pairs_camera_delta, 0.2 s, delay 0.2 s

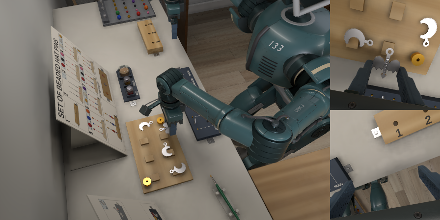R 31 -342 1187, 3 63 78, -11 -77 63, 110. L 17 52 956, 2 63 78, -28 -74 61, 43. Base. Camera 843, -3 -63 -78

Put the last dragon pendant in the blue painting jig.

R: position x=+0 y=+0 z=+0 | L: position x=+83 y=-20 z=+2 rotation rx=+0.0 ry=+0.3 rz=-0.1 grip=-3 | base forward=+0 left=+0 turn_left=+0.0
